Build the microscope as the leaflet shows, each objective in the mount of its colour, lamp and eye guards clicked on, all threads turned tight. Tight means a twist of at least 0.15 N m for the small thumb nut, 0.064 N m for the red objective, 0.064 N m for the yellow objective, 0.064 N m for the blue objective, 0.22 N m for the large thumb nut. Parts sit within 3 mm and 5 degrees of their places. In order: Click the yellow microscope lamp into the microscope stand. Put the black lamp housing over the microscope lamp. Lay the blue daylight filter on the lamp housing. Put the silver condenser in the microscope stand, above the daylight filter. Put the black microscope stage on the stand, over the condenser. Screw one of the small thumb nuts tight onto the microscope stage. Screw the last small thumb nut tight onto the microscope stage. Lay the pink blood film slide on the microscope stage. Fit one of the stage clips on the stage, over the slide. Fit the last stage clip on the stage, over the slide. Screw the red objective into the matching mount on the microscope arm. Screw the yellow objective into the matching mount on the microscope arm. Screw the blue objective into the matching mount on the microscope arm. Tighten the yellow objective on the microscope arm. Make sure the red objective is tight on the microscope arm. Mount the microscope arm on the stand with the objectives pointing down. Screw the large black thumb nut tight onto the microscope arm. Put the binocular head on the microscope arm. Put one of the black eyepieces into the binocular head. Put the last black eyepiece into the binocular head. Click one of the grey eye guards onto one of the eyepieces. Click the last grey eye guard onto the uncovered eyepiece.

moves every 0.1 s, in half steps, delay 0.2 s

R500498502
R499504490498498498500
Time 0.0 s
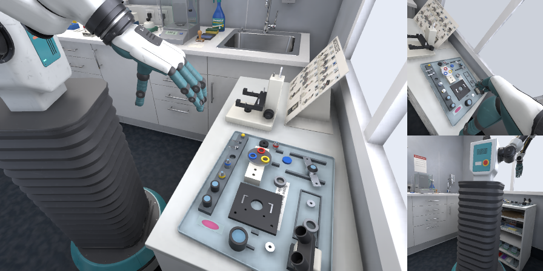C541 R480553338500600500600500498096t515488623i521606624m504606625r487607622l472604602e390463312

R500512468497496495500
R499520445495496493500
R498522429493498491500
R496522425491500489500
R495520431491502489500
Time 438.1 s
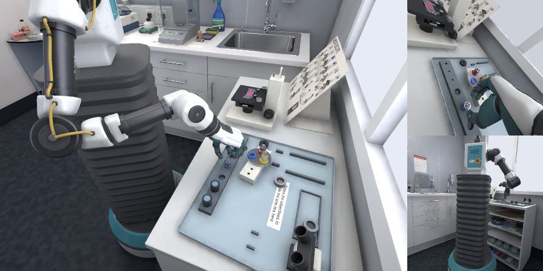C541 R514622368501600500599499515032t514524624i524570625m506570625r491540565l479539559e412578346

hold
R504498503
hold
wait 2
R502510502500502502500
R501520504
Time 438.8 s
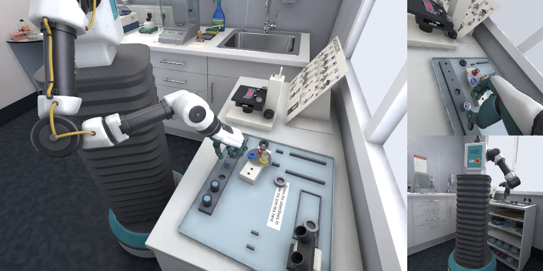C541 R515622368501600500599499515032t514524624i524570625m506570625r491540565l479539559e412578346

R501528504
R500528502
R500526502
R500518502
hold
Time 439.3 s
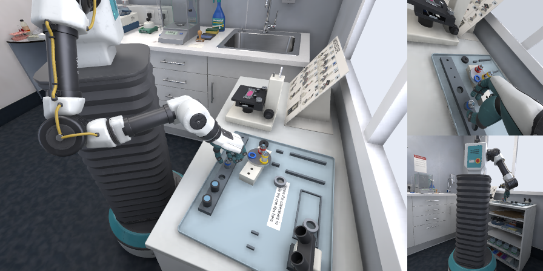C541 R515629368500600500599500514032t514524624i524570625m506570625r491540565l479539559e412581351

hold
hold
Rt501505500i500496500m500495500
hold
Ri500495500m500495500
Rt500504500i500495500m500495500
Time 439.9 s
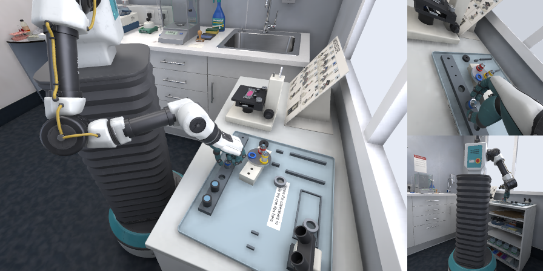C541 R515630368500600500599500514025t515527624i524567625m506567625r491540565l479539559e412582352

Rt500504500i500495500m500495500
Ri500495500m500495500
Rt500501500i500495500m500495500
Ri500499500m500499500
Rt500506498i499499499m500498498
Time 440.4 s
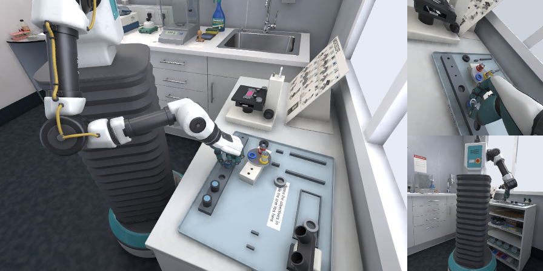C541 R515630368500600500599500514016t515530625i524561626m506561626r491540565l479539559e412582352

Rt501511497i499498499m500497498r500500498l500500498
Rt501513496i499496498m500495497r500500497
Rt501511497i499495498l501500497
R502494502i499494498m500494497r500500497
R502484502r500500497l501501497
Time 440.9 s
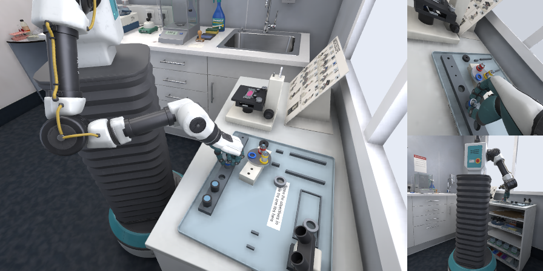C541 R515630368500600500599500514014t515532624i524561625m506561625r491540563l479539557e412582352

R502464502i499495499m499494498
R502444502500498500500r499500497l500500498
R505444505500490500500l500500498
R511460506500476500500
R519476509500462500500r500501498l500501498
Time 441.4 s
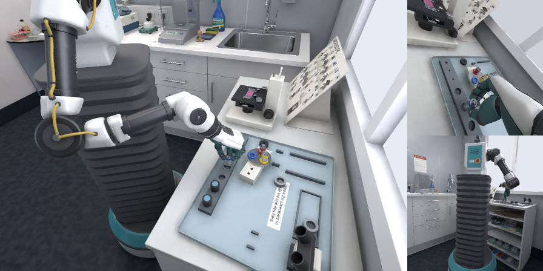C541 R515621368500600500599500517014t515532624i524561625m506560625r490540559l479539554e413578345

R525482509500448500500
R529482510500442502500
R531480510500438500500
R531480510500438500500t500510497r500502499l500501499
R529480510500438500500
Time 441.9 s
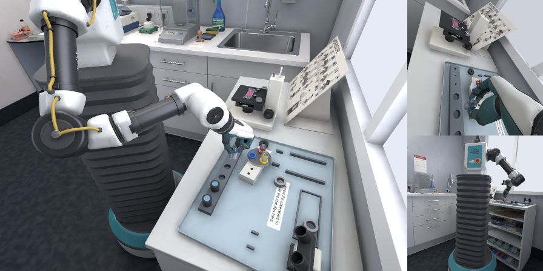C541 R521616369500600499582501558014t515532624i524561625m506560625r490540557l479540552e425571337

R529478512502436500500
R529480512502436500500
R529480512500436500500
R529480512500438500500
R527480510500440500500
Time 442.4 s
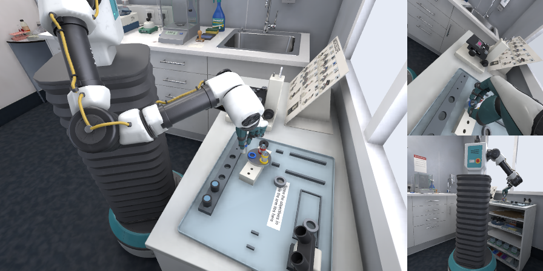C541 R529612372500600500539500592014t515532624i524561625m506560625r490542556l478541551e443572343

R525482507500444500500
R521484509498452500500
R517486508498460500500
R511502506500470500500
R506532503500484500500
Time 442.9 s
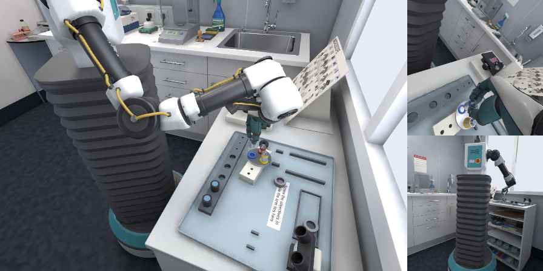C541 R535609374500600500494500600014t515532624i524561625m506560625r490542556l478541551e462572356

R500546502500494500500
R498540502498498500500
R498524502
hold
hold
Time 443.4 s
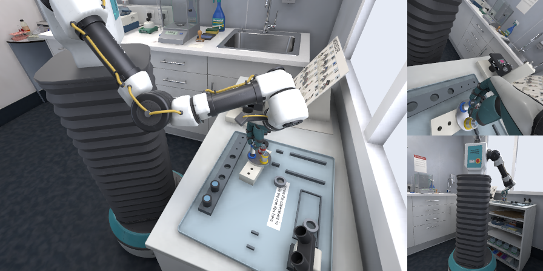C541 R536618374500600500485500599014t515532624i524561625m506560625r490542556l478541551e465573362

hold
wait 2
R496494499
hold
R496494501
hold
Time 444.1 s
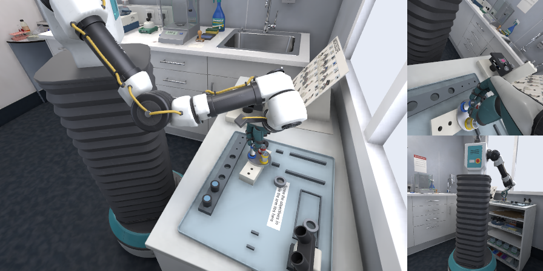C541 R536618374500600499486501599014t515532624i524561625m506560625r490542556l478541551e465573361

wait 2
R500498500504500501500
R500502500506500501500
R500506500
R498510502502500500500
R498506502
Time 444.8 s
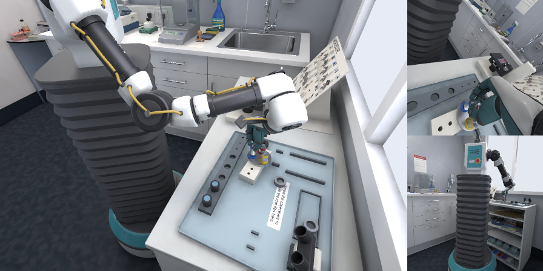C541 R536618374499600502486498599014t515532624i524561625m506560625r490542556l478541551e466572361

hold
hold
R498498502500546500500
R498498502500592500500
R496498501500612500500t499510497i499494498m501496498r499501499
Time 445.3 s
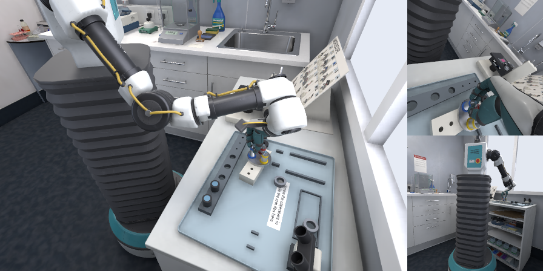C541 R536620374499600502488498599014t515532624i524561625m506560625r490542556l478541551e463573359

R496498501500612500500
R497498504500608500500
R499498504500608498500
R499498504500606498500
R499498504500604498500t502509498m499494498
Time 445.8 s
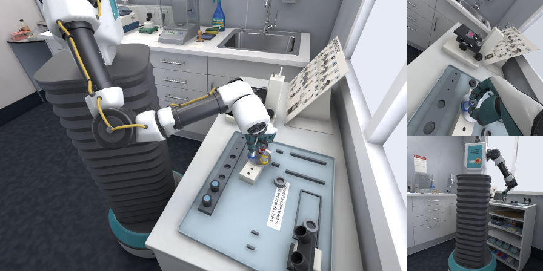C541 R536620374500600502573498568014t513532624i524560625m507561625r490543556l478541551e439580352

R499498504500606500500
R500498502498606500500
R502498502498610500500
R502498502498612500500
R500498502498620502500t503510497
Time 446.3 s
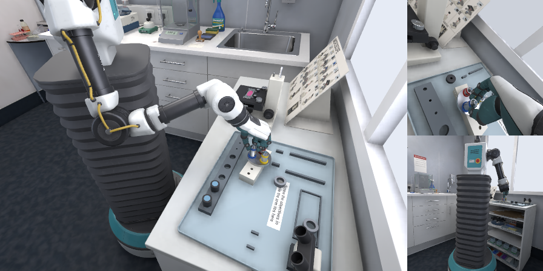C541 R536620374503600501598498483014t514532624i524560625m506561625r490543556l478541551e433591378

R500498502498624502500
R502498502498624502500
R502498500498626500500
R502498500498626500500
R500496500498598502500
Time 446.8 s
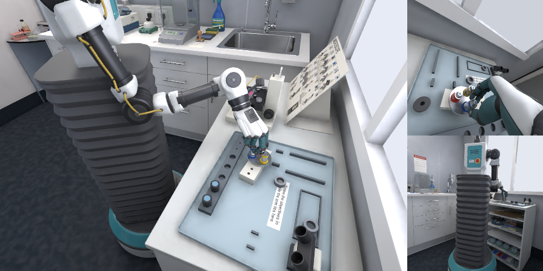C541 R536620374502600499534498406014t514532624i524560625m506560625r490543556l478541551e450588400

R500496500498554502500
hold
hold
hold
R498496500504498501500t502506499i499498499m500498499
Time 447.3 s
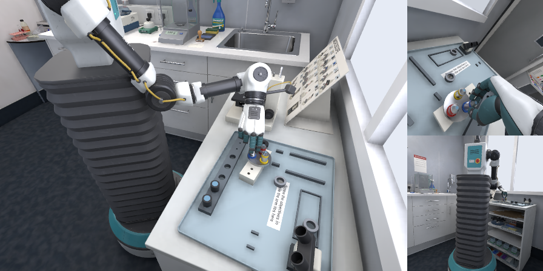C541 R536620374501600497478497402014t514531624i524560625m506560625r490543556l478541551e462583402

R498496500506490501500t499500500i500499500m500499500
R498496500504452503500t500498500i500502500m500502500
R498498502502410500500t500497500i500504500m500504500
R495498503500384500500
R496496501498380498500i500502500
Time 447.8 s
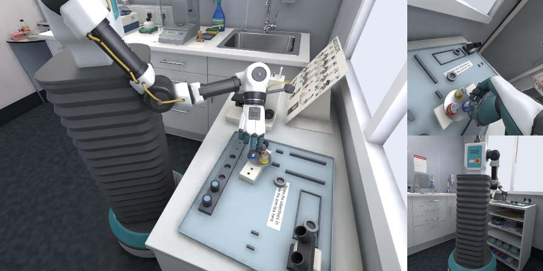C541 R536620373500600500500500400018t514529624i524561625m506561625r490543556l478541551e455586400

R498496502498378498500i500502500m500502500r500499504l500500502
R498496502500380500500t501500500m500502500r500499503l500499503
R500496502500382500500r500498507l501498506
R500496502500384498500i500501500r500499504l500499503
R499498504502386498500
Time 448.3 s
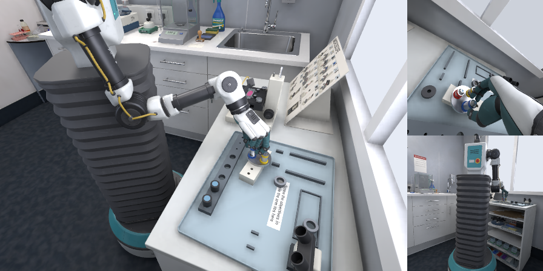C541 R536620373499600499587500450023t514528624i524565625m506565625r490542559l478541553e436592383

R499498504502388500500r500500502l500500502
R500498502502392500500
R500496502502392500500r500500502
R500496502502390502500r500500502l501500502
R500496502502390502500
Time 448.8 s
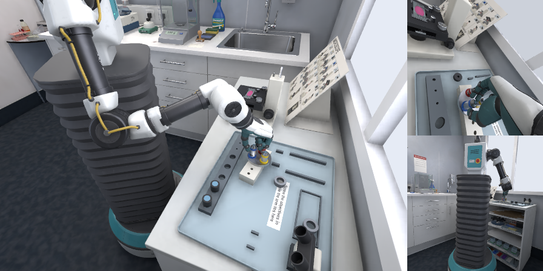C541 R536620374501600499589500545023t515528624i524566625m506566625r490541564l478540558e438582355

R500496502502390500500
R500496502502388500500r500499501
R500494502502398500500
R499494504502436502500
hold
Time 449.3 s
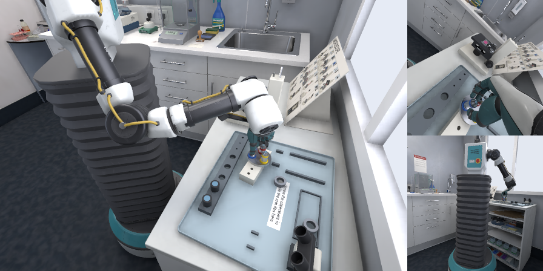C541 R536620373501600500514500599023t515528624i524566625m506566625r490540566l479540559e459575358

hold
hold
hold
Rt500505500i500497500m500496500
R499496504
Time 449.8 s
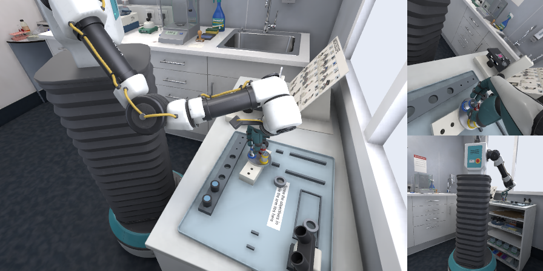C541 R536620373500600500496500600023t515528624i524566625m506566625r490540566l479540559e462574360

Ri500497500m500496500
Rt500499500i500497500m500495500
Ri500497500
R498496502i500496501m501500500
hold
Rt500504499i500500499m500498499
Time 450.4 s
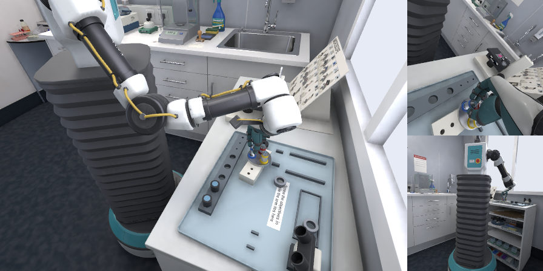C541 R536620374500600500496500600017t515529624i524561625m506560626r490540566l479540559e462574360

Rt501509498i499498498m499495498r500501498l500500498
Rm499494498r500500497
R498496502500512500500i499497499r500500497l501500497
R498496500500552500500r500500497
R498496500500590500500m500496499r500500497l501501498
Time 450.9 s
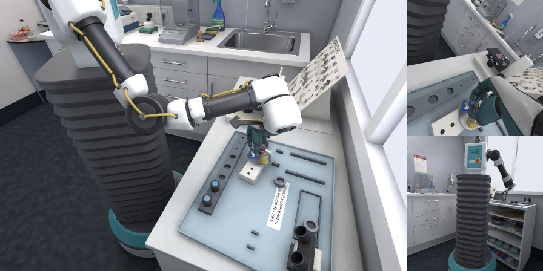C541 R536620374500600500497500600015t515531624i524561625m506560625r490540564l478540558e462574359

R496496499500608498500t500507498i499496499r500500497l500500498
R496498501500610498500t500508498i499495499m500495498r500500497l500500498
R498498502500608500500t500509497i499494498l500500498
R499498504500608500500m500494497r500501497l500501498
R499496504498608500500l500501498
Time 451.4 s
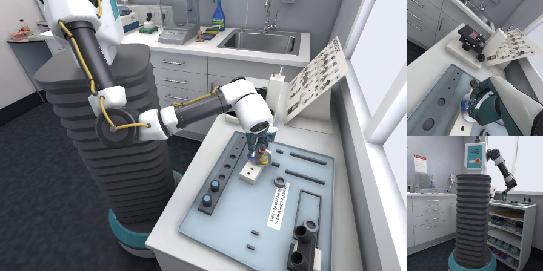C541 R536620373500600500569500572014t515532624i524561625m506560626r490540560l479540554e440580353

R500496502498610500500l500501498
R500496502498610500500r500501499
R500496502498612500500
R500496502498616500500
R500496502498616500500i499496499r500501499
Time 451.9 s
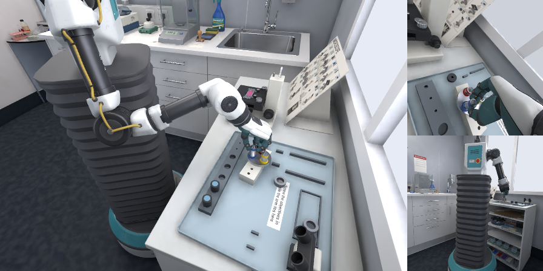C541 R536620374500600501599500486014t515531624i524561625m506559625r490541557l478541551e435591377

R500496502498614502500
R500496502498614502500
R500496502498616502500
R500496502498610502500
R500494502498574502500
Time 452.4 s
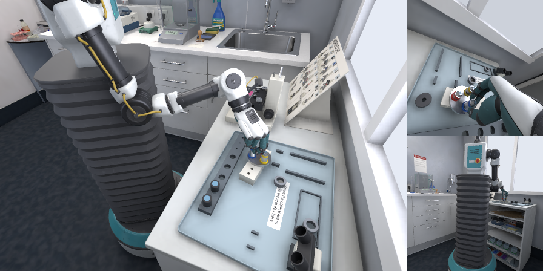C541 R536620374500600501542501409014t515531624i523560625m506559625r490542556l478541551e449589398

R500494502498534502500
hold
hold
R498496502500498500500t501509498i500497499m500496499r500501500
R498496502500490500500t500503500i500499500m500499500
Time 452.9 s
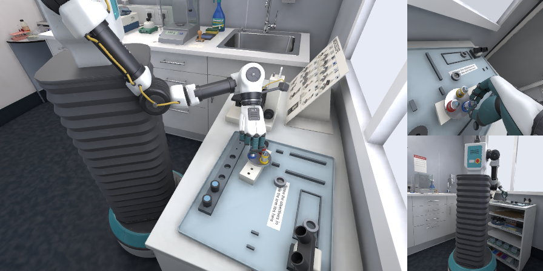C541 R536620374500600500499500400014t514531624i523560625m506559625r490542556l478541551e457585401

R498496502500454500500t500499500i500501500m500501500r500499500
R500496502500414500500t500497500i500503500m500503500r500499500
R498496502500394500500i500503500
R498496502500388500500
R498498500500388498500i500502500m500503500r500500501l500499501
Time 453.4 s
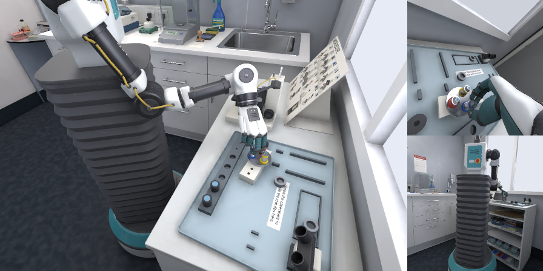C541 R536620374500600500538500408019t514529624i524562625m506561625r490542556l478541551e446590397

R498498502500388498500t501500500i500502500m500504500r500498503l501498503
R498498502500388500500r500499506l501498505
R497498504500386500500
R499498504502388500500l500500503
R500498502502390500500r500500502l500500502
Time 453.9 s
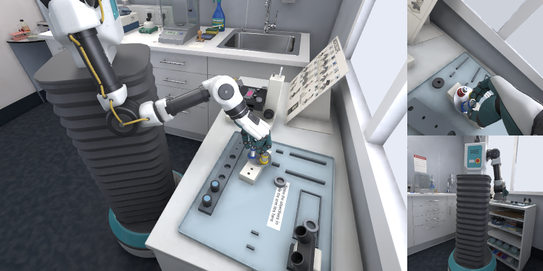C541 R536620373500600499598500481023t515528624i524565625m506565625r491540561l479539555e434590373

R500498502502392500500r500500502l500500502
R498498502502394500500i500501500
R498496502502394502500r500500502l500500502
R500496500502392502500
R500496502502390502500r500500502
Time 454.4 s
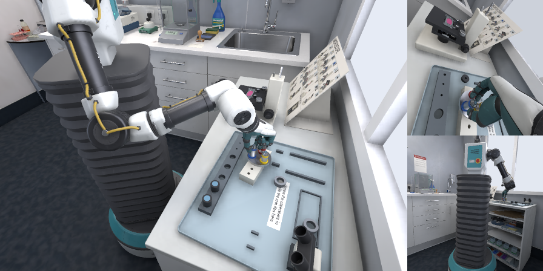C541 R536620374501600499572500569023t515528624i524566625m506566625r491541564l479539558e443579352

R500496502502390502500
R499494504502418500500
R497494504502460500500
R496496501500490502500
hold
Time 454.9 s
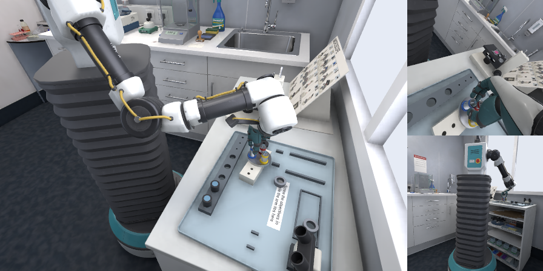C541 R536620374501600501498499600024t515528624i524566625m506566625r491541566l478539559e462574359

hold
Rt500504500i500496500m500495500
hold
Rt500504500i500496500m500495500
Rt500499500i500495500m500495500
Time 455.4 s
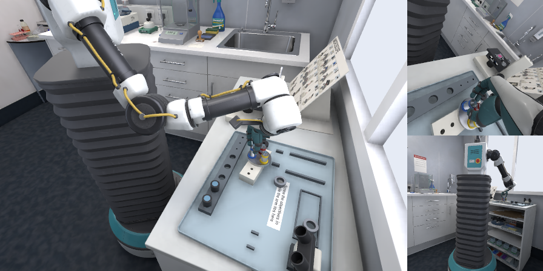C541 R536620374500600500496500600020t515530624i524564625m506564625r491541566l478539559e462574360

Rm500495500
Rt500502500i500499500m500499500
Rt501508498i499499499m500499498r500500498l501500499
Rt501513497i499497499m500497498r499500497l501500497
R498498500500512500500i499496498m500496497
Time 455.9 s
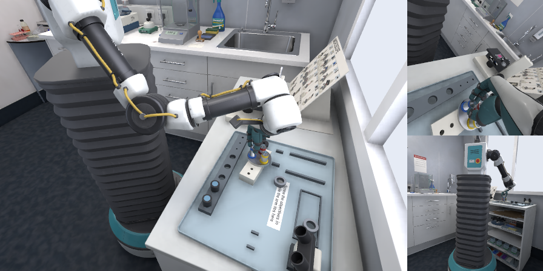C541 R536620374500600500496500600016t515530624i524561626m506560626r491541566l479539559e462574360

R498498500500552500500t501511497i499495498m500494498r500500497l501500497
R496498499500590500500i499494498r500500497
R496498501500608500500l501500498
R496498501500610500500r500500497l500500498
R498498502500608500500
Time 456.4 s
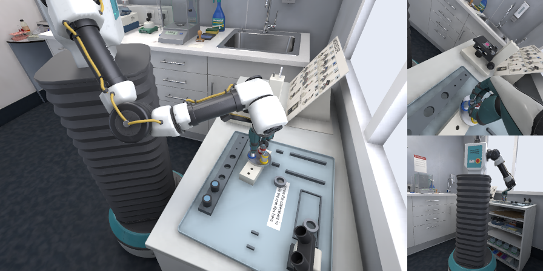C541 R536620373500600500546500589014t515532624i524562625m506560625r490540561l479539555e449577352

R498498502500608498500r500501497l500500498
R499498504498608498500
R500498502498610500500
R500498502498612500500r500501498l500501499
R500498502498612500500
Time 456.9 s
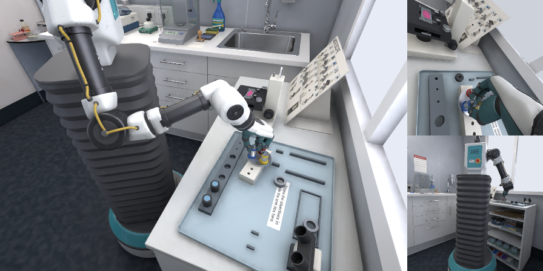C541 R536620373500600501599500514014t515532624i524561625m506560625r490541558l479539553e434587365

R500498502498612502500
R500498502500614502500r499501499l500501499
R500498500498612502500
R500498500498614502500
R500498502498614502500
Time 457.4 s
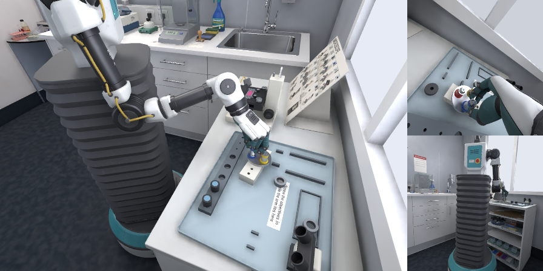C541 R536620373500600501566501425014t515532624i524561625m506559625r490542556l478541551e441591393

R500498502498610500500
R500496500498574500500
hold
R498496500500506502500
hold
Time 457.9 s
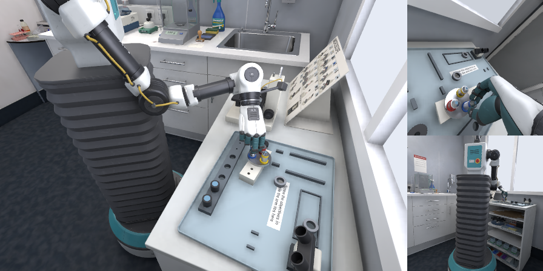C541 R536620374500600500499500400014t514531624i524560625m506559625r490542556l478541551e456585401

hold
Rt501506499i500498500m500497499
R500496502500490500500t500501500i500499500m500499500
R500496502502454500500t500498500i500502500m500502500
R500498502502414498500t500496500i500504500m500504500
R498498502500392498500
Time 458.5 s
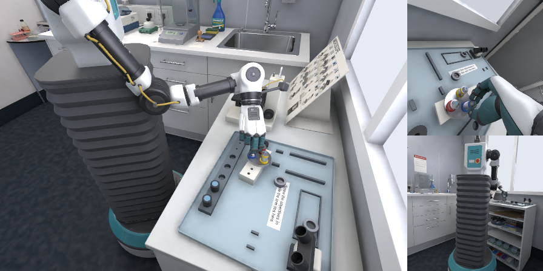C541 R536620374499600500505500400016t514530624i524561625m506560626r490542556l478541551e454587400

R496496501498388498500
R498496502500386500500t500501500i500501500m500503500r500500503l500500502
R498498502500386500500t501501500i500501500r500499504l500499503
R500498502500386498500i500501500r501497504l501498504
R499498504502388498500i500501500r500498505l501499505
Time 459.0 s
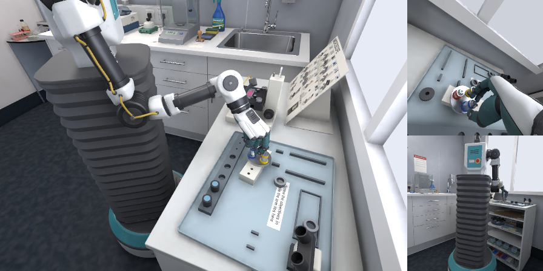C541 R536620373499600500584500445023t514527624i524564625m506565625r490542558l478541552e437592385

R499498504502388500500m500503501r500499505l501499504
R500498502502392500500m500501500l500500503
R500496502502394500500r500500502
R500496502502394500500r500500502l500500501
R500496502502392500500
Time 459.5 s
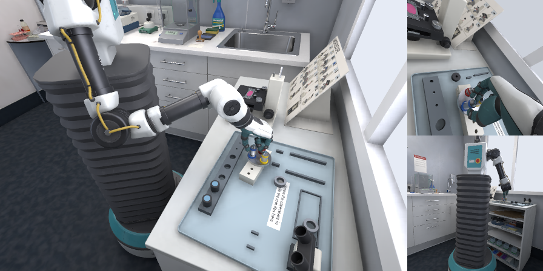C541 R536620373500600499592500538024t515527624i524566625m506566625r490540564l478539558e437583357

R500496502502392500500l501500501
R500496502502392502500
R500496502502390502500
R499494504502418500500
R497494504502458500500
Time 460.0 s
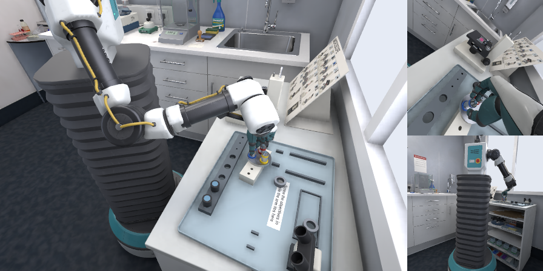C541 R536620373501600500524500597024t515527624i524566625m506566625r490540566l479539559e457575356

R496496501
hold
hold
Rt500505500i500495500m500495500
hold
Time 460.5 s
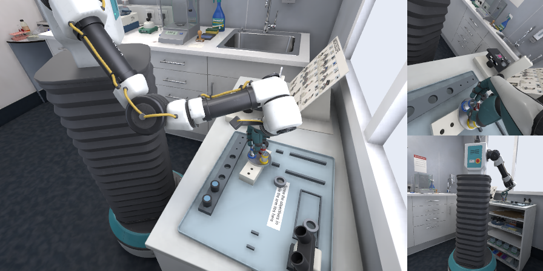C541 R536620373500600501496499600024t515527624i524566625m506566625r490540566l479539559e462574359

Rt500505500i500495500m500495500
Rt500500499i500497500m500495500
Ri499500500m500497500
Rt500505499i499497499m500498499r500500499
Rt501511498i499496498m500497498r500500497l500500498
Rt501510498
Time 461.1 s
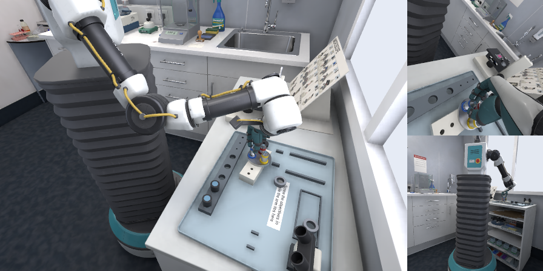C541 R536620374500600501496499600016t515530624i524561626m506560626r490540566l479539559e462574360

R498498502498514500500r500500497l501500497
R498498502498552500500i499495499r500500497
R498498502500590500500m500496498r500500497l501501498
R496498501500608500500t500509498i499494499r500500497l500500498
R496500501500610500500t501510497i499494498m500495498r500500497l500500498
